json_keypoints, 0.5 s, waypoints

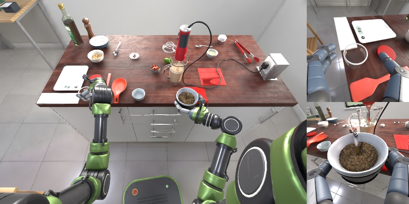R 480 -238 107, 93 20 -30, 21 -98 0, 98, tips 0 -57 145, 12 59 146, -12 58 146. L 646 281 94, 43 73 -53, 87 -49 4, 101, tips 0 60 145, 12 -58 146, -12 -58 147. Base. Head -9 56. Camera 103 -11 697, 55 -8 -83, -15 -99 0
{"right": {"points": [368.4, -261.1, 143.6, 468.2, -179.8, 107.1, 492.5, -295.6, 107.4], "thumb": [0.0, -57.1, 145.1], "index": [11.5, 58.8, 146.3], "middle": [-11.5, 57.8, 146.4]}, "left": {"points": [594.6, 193.8, 158.0, 699.0, 251.7, 96.4, 594.0, 310.7, 91.8], "thumb": [0.0, 59.6, 145.1], "index": [11.5, -57.9, 146.4], "middle": [-11.5, -58.3, 146.7]}, "base": [0.0, 0.0, 0.000], "head": [-0.149, 0.979]}

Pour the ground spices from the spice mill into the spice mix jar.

{"right": {"points": [368.3, -261.1, 144.0, 469.6, -187.2, 107.5, 490.9, -288.2, 107.8], "thumb": [0.0, -26.7, 145.0], "index": [11.5, 34.1, 146.5], "middle": [-11.5, 34.2, 146.6]}, "left": {"points": [558.0, 150.9, 95.8, 671.8, 212.9, 60.1, 570.6, 279.9, 60.1], "thumb": [0.0, 60.0, 144.9], "index": [11.5, -58.6, 146.1], "middle": [-11.5, -59.0, 146.4]}, "base": [0.2, -0.1, 0.000]}
